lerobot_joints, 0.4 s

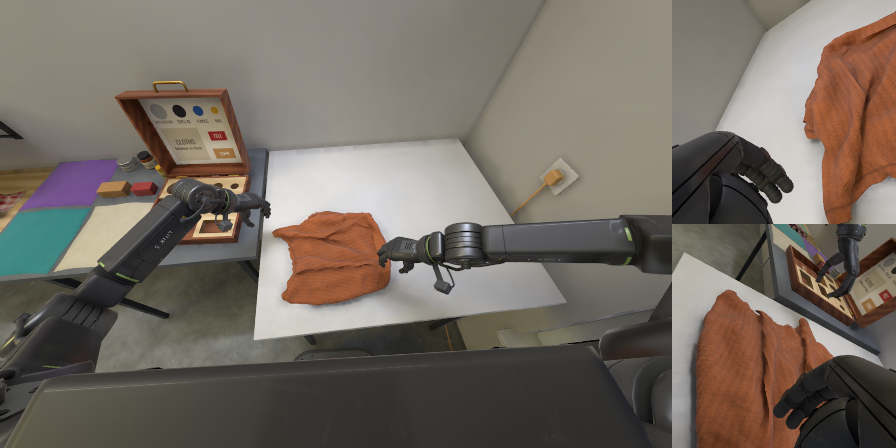R joints 88 68 -128 132 -134 26 -158, 347 -164 902, 0 0 -100, 48 88 0, 34, tips 13 16 105, 18 63 106, 3 63 105, -10 64 102, -24 65 92. L joints 29 46 -37 99 -116 61 162, 517 205 901, 0 0 -100, -67 74 0, 37, tips 12 -15 104, 17 -64 105, 4 -64 105, -10 -65 102, -23 -66 92. Torso joints 791. Base. Head -3 56. Camera 124 -4 1449, 55 -3 -83, -5 -100 0
{"right_j1.pos": 88.3, "right_j2.pos": 67.5, "right_j3.pos": -128.2, "right_j4.pos": 131.7, "right_j5.pos": -134.1, "right_j6.pos": 26.2, "right_j7.pos": -158.4, "right_grip.pos": 43, "right_thumb_x.pos": 12.7, "right_thumb_y.pos": 16.2, "right_thumb_z.pos": 104.6, "right_index_x.pos": 17.5, "right_index_y.pos": 63.1, "right_index_z.pos": 105.6, "right_middle_x.pos": 2.9, "right_middle_y.pos": 63.1, "right_middle_z.pos": 105.1, "right_ring_x.pos": -10.3, "right_ring_y.pos": 63.7, "right_ring_z.pos": 102.4, "right_little_x.pos": -23.6, "right_little_y.pos": 64.8, "right_little_z.pos": 91.8, "left_j1.pos": 28.8, "left_j2.pos": 45.9, "left_j3.pos": -36.6, "left_j4.pos": 99.1, "left_j5.pos": -116.4, "left_j6.pos": 60.8, "left_j7.pos": 161.8, "left_grip.pos": 46, "left_thumb_x.pos": 12.0, "left_thumb_y.pos": -14.8, "left_thumb_z.pos": 104.4, "left_index_x.pos": 17.2, "left_index_y.pos": -64.4, "left_index_z.pos": 105.0, "left_middle_x.pos": 3.7, "left_middle_y.pos": -64.3, "left_middle_z.pos": 104.8, "left_ring_x.pos": -10.4, "left_ring_y.pos": -64.8, "left_ring_z.pos": 101.9, "left_little_x.pos": -23.0, "left_little_y.pos": -66.4, "left_little_z.pos": 92.0, "t1.pos": 791.2, "forward.pos": 0.0, "left.pos": 0.0, "turn_left.pos": 0.0, "pan.pos": -3.0, "tilt.pos": 56.1}

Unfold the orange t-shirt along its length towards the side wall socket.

{"right_j1.pos": 80.3, "right_j2.pos": 55.9, "right_j3.pos": -119.7, "right_j4.pos": 132.3, "right_j5.pos": -142.7, "right_j6.pos": 34.3, "right_j7.pos": -146.0, "right_grip.pos": 47, "right_thumb_x.pos": 12.7, "right_thumb_y.pos": 14.2, "right_thumb_z.pos": 104.6, "right_index_x.pos": 17.5, "right_index_y.pos": 64.9, "right_index_z.pos": 105.5, "right_middle_x.pos": 3.0, "right_middle_y.pos": 64.9, "right_middle_z.pos": 105.1, "right_ring_x.pos": -10.2, "right_ring_y.pos": 65.4, "right_ring_z.pos": 102.6, "right_little_x.pos": -23.5, "right_little_y.pos": 66.3, "right_little_z.pos": 91.7, "left_j1.pos": 28.2, "left_j2.pos": 44.3, "left_j3.pos": -37.2, "left_j4.pos": 98.3, "left_j5.pos": -119.8, "left_j6.pos": 59.8, "left_j7.pos": 164.8, "left_grip.pos": 55, "left_thumb_x.pos": 12.1, "left_thumb_y.pos": -10.7, "left_thumb_z.pos": 104.3, "left_index_x.pos": 17.2, "left_index_y.pos": -67.2, "left_index_z.pos": 105.0, "left_middle_x.pos": 3.7, "left_middle_y.pos": -67.9, "left_middle_z.pos": 105.3, "left_ring_x.pos": -10.4, "left_ring_y.pos": -67.8, "left_ring_z.pos": 102.4, "left_little_x.pos": -22.9, "left_little_y.pos": -70.0, "left_little_z.pos": 92.0, "t1.pos": 791.2, "forward.pos": -0.1, "left.pos": -0.2, "turn_left.pos": 0.0, "pan.pos": -3.0, "tilt.pos": 56.1}
